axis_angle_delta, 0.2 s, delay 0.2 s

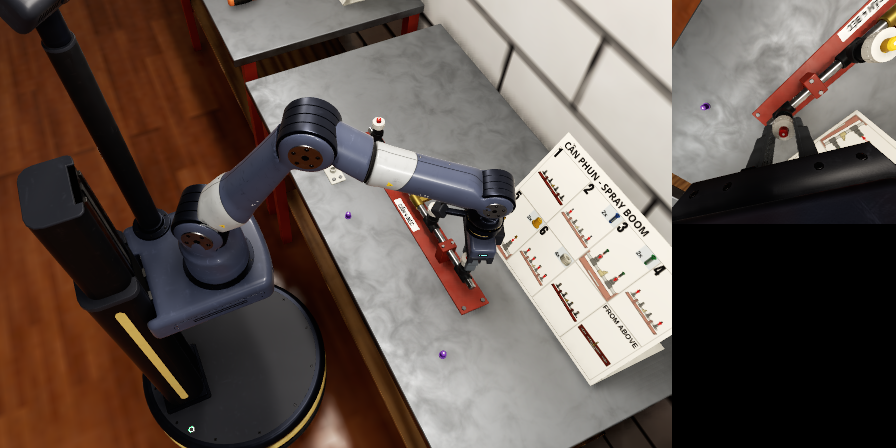R 538 -281 118, 0 -1 -100, 44 90 0, 29. Base. Camera 57 -695 1130, 22 50 -84, 92 -40 0

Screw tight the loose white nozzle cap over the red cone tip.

position: -0.2 0.1 0.0; rotation: 0.01 0.00 -1.00 56.6; gripper: 1.7
base: 0.0 0.0 0.0
